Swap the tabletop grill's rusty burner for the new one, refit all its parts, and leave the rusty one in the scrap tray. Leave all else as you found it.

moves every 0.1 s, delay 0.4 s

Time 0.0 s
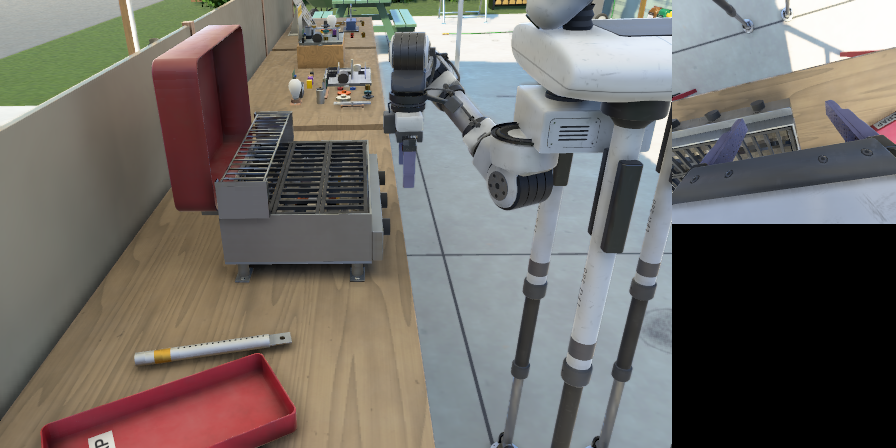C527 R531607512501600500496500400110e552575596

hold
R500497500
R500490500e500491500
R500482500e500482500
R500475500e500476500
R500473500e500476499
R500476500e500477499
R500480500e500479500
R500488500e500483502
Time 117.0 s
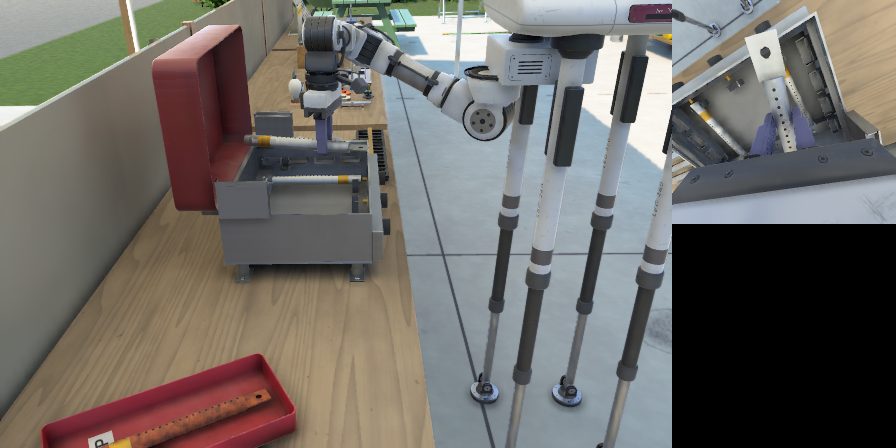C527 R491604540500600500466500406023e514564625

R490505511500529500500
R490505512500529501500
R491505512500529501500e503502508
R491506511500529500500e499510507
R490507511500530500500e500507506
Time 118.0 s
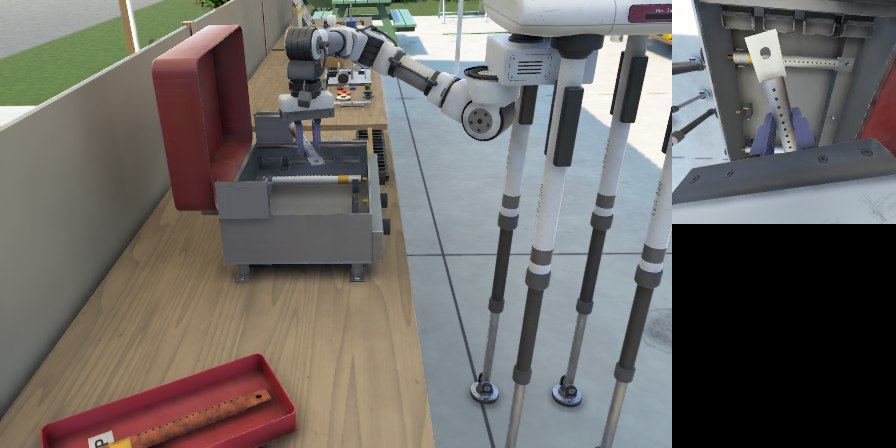C527 R481610551500600500402500481023e517566633

R491506511500529500500
R491506512500529500500
R491505512500529500500
R491506511500529500500e503499504
R491506511500529500500e499509505
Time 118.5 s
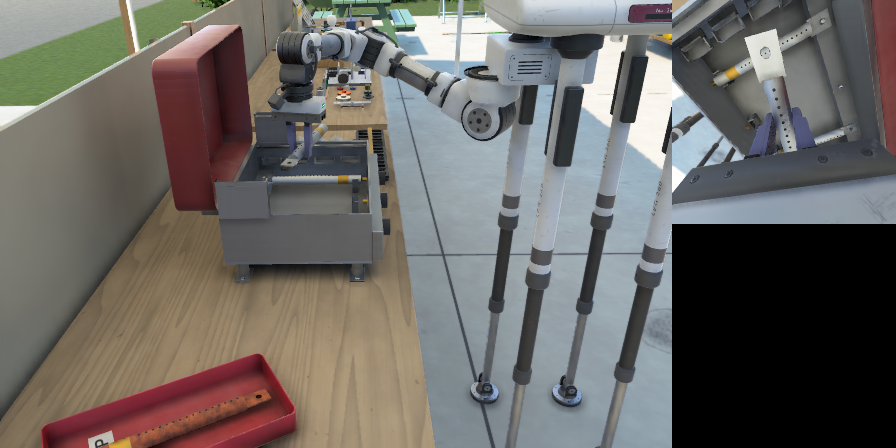C527 R476613557500600500405500531023e518568636

R491506511500529500500e499510506
R491506511500529500500
R491507511501530500500
R492507511501529500500
R492508511500529500500
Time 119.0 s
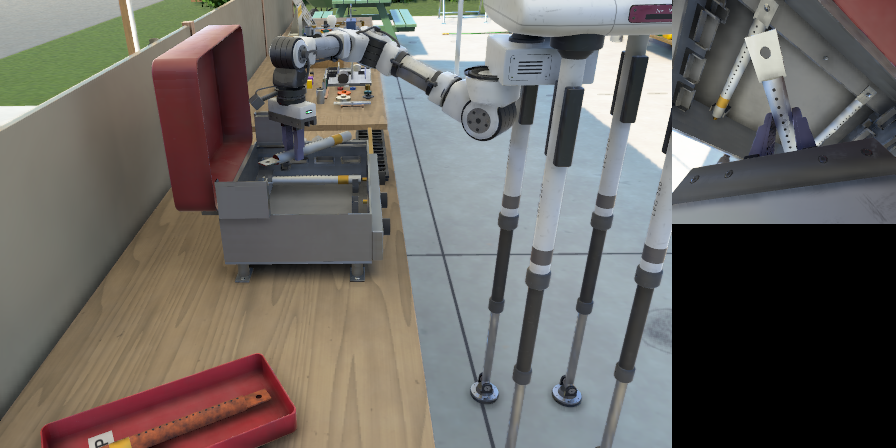C527 R472616563500600500433500574023e520568639

R492509510500529500500e500507505
R493511508500526499500e496516505
R495512505500522499500
R497508503500513500500
R500503502500505500500
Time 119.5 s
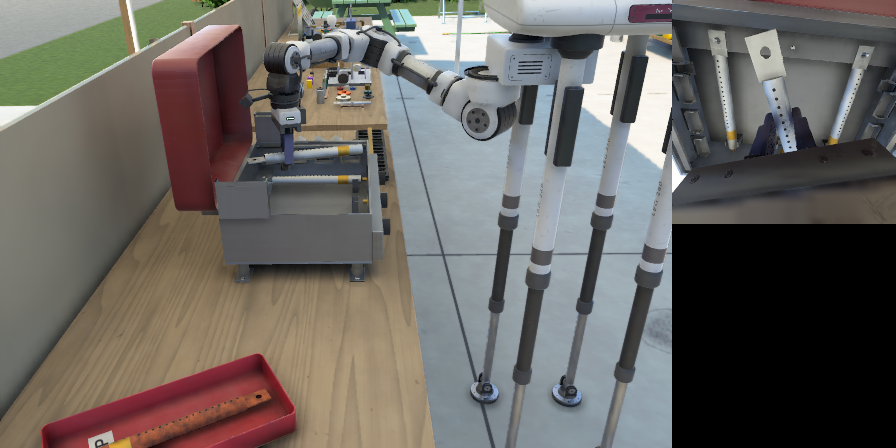C527 R468620569499600500478499598023e521568641

hold
hold
R500499499
hold
hold
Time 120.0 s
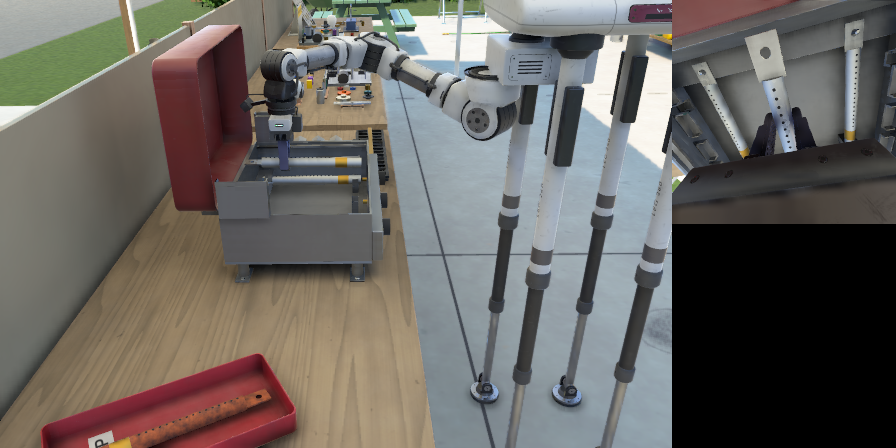C527 R466624571500600500504500600023e520572643

R500499500
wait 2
R500510500
R500523501500501500500
R499535501
R500539501
R500535501
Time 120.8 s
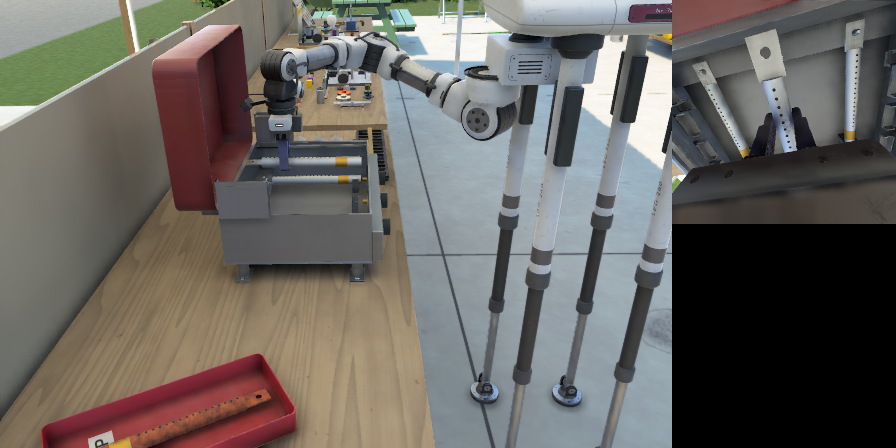C527 R466624570500600500503500600023e520572643

R500527500
R500515500
hold
hold
hold
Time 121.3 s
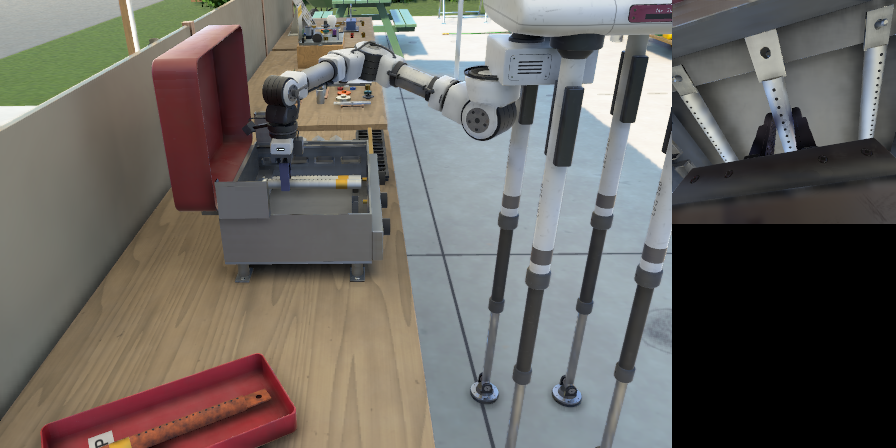C527 R466640571500600500504500600023e519579645

hold
hold
R500500501
hold
R500500501
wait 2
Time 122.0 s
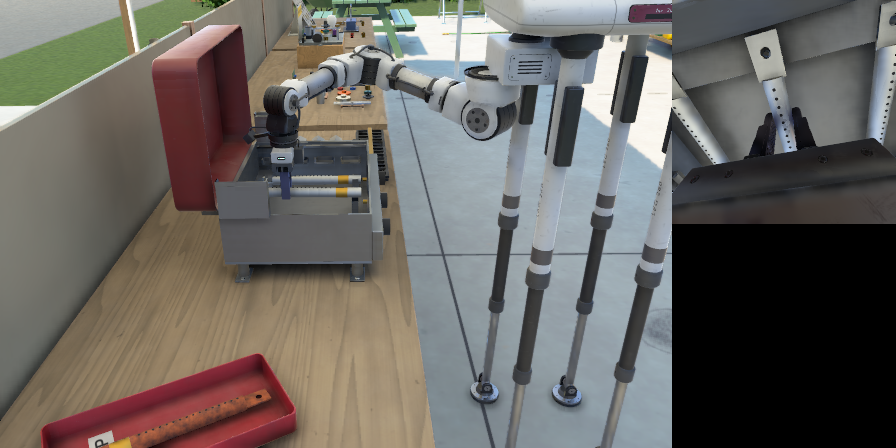C527 R466644571500600500504500600023e519580645

R500505499
R500511498
R500513498
R500510499
R500508500
R500508500
hold
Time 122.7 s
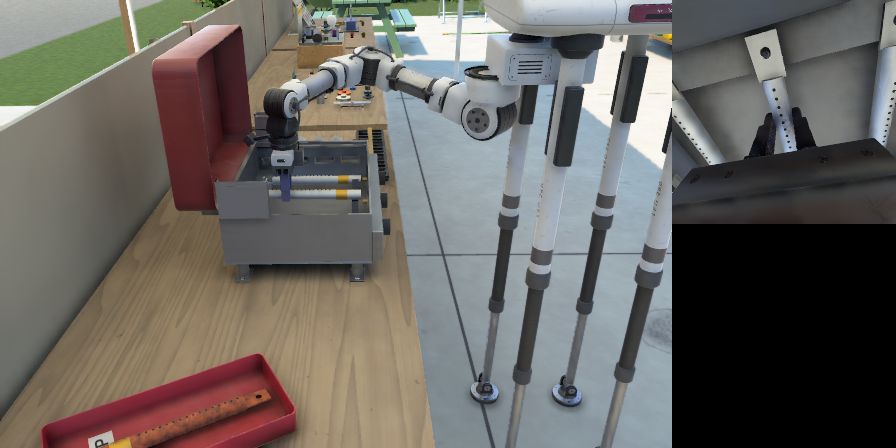C527 R466647571500600500504500600023e518582645

R500502500
hold
hold
R500501500500500501520
hold
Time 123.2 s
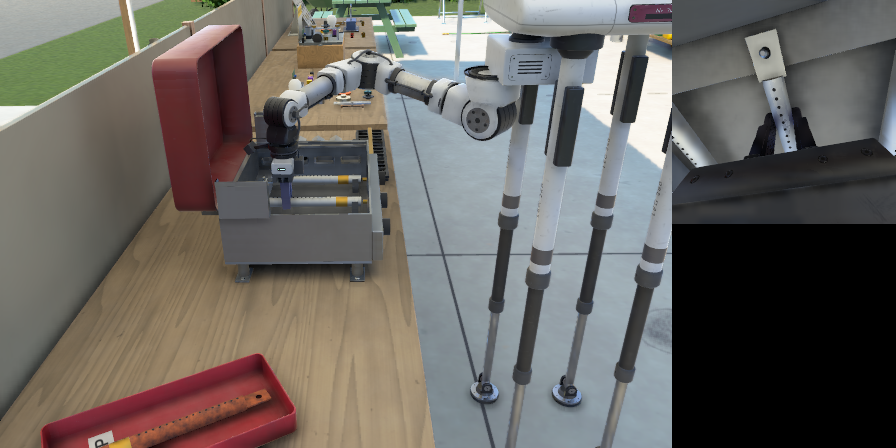C527 R466650570501600500504500600023e517584644

hold
hold
hold
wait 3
R500486501
R502473504500499500500
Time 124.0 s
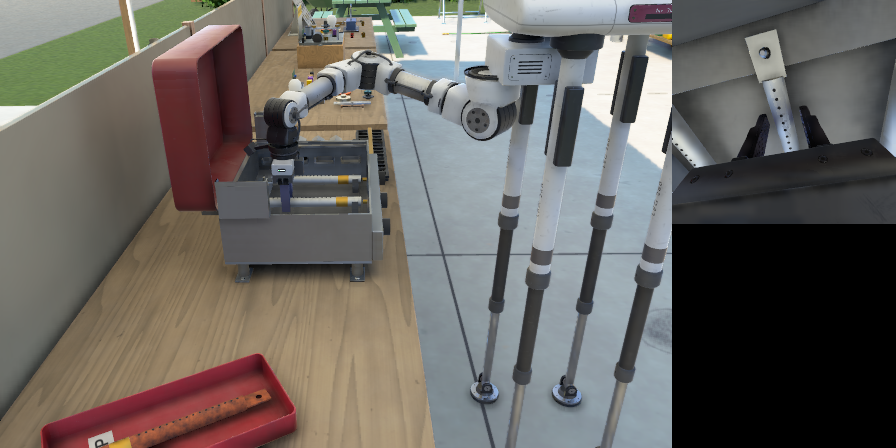C527 R466651570500600500504500600043e517584645

R507465517500494500500
R514468531500489500500
R519474544500485500500
R521479550500483500486e536499538
R522482553500482499500
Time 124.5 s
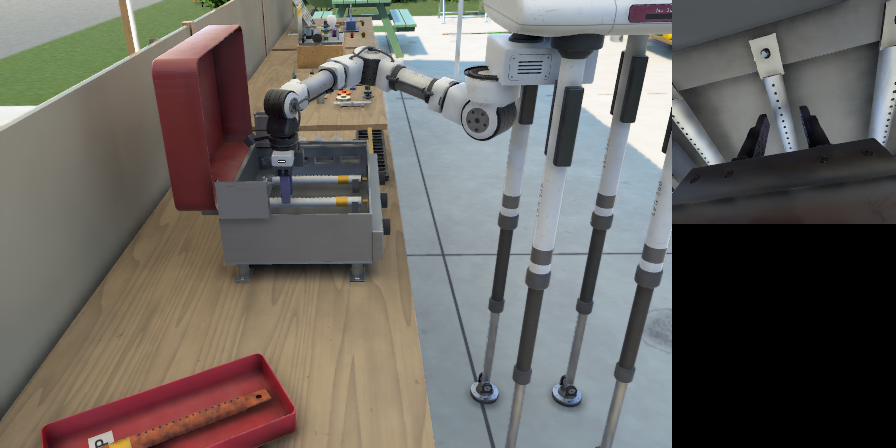C527 R466644572500600500503500600043e518581645

R523483553500482499500
R523484553501482499500
R523484553501482500500
R522484554501481500500
R523484554500481500500
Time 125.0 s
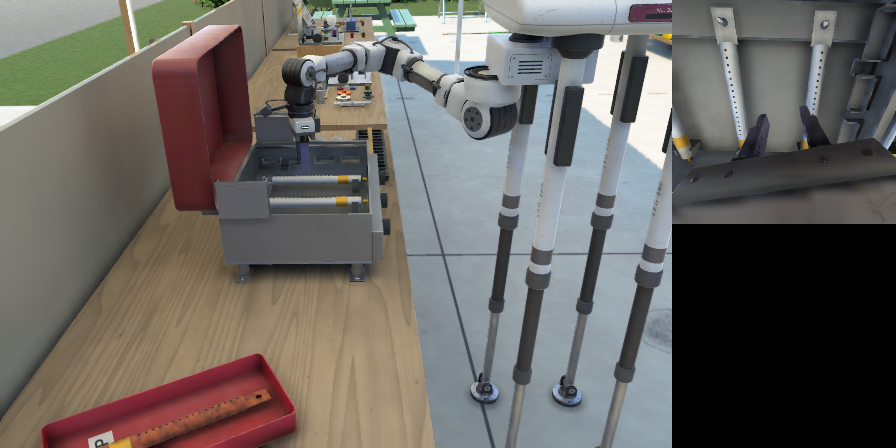C527 R478631597500600500472500596039e539578664

R523488554500482499500
R523493554501482499500e548496515
R523501554501482499500e548499513
R523507554501482500500e546505511
R522516553500482500500e547506509
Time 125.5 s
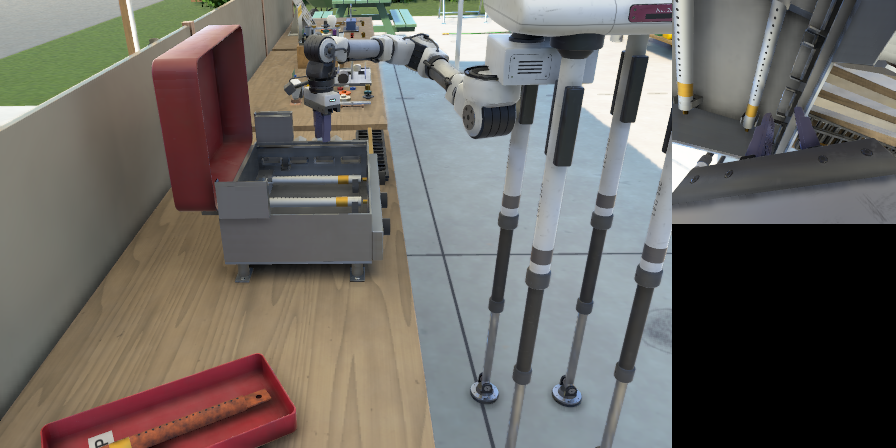C527 R488623621499600500446500584029e557579675

R522521552500482500500e544506506
R522524551501482499500
R521525550501481499500
R521526550501481500500
R521526550500482500500
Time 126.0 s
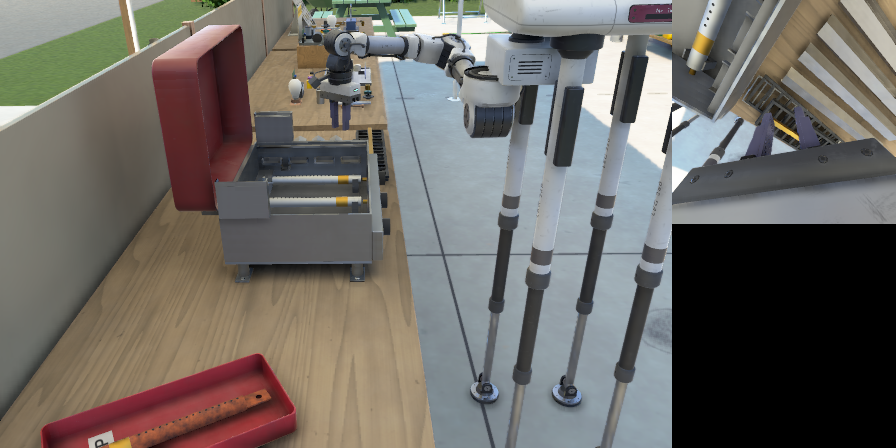C527 R501628650500600499421500561029e586582681

R521526551500482500500
R521526550501482500500
R521526550501482500500
R521525548501482500500
R518521542500484500500
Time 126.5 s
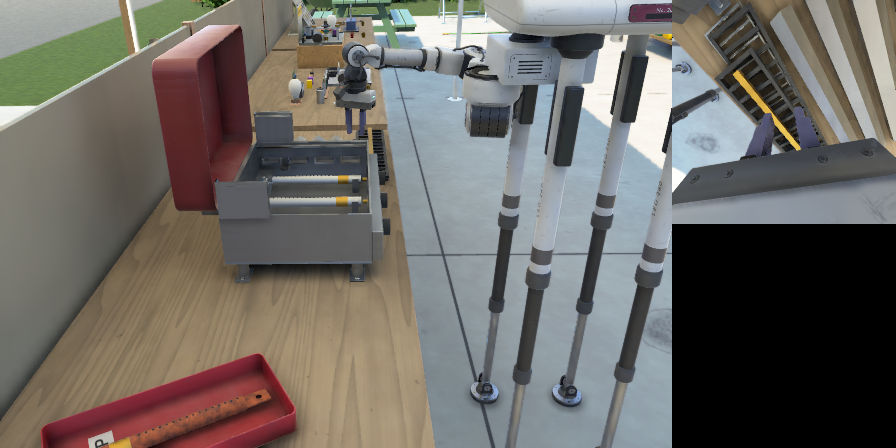C527 R511639672500600499407500536029e600591683

R514517533500487500500
R508509519501493500500
hold
R500500501
hold
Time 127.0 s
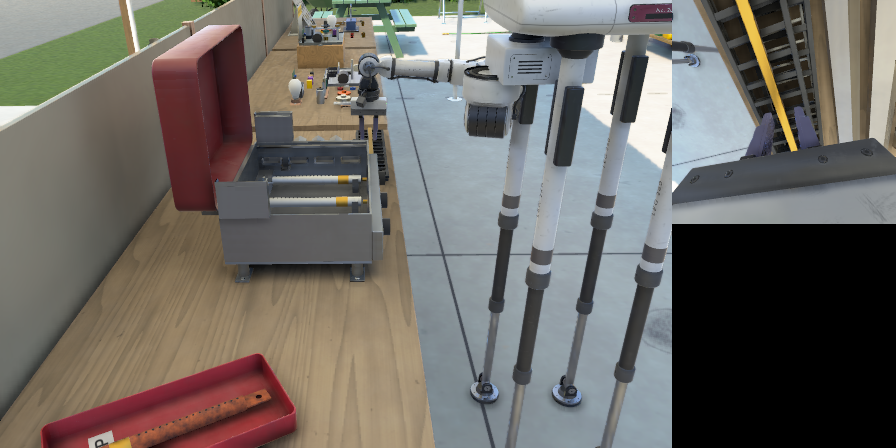C527 R522652697500600499400500506029e611600681

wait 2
R500511499
R500522499
R500524500
R500516500
R500508500
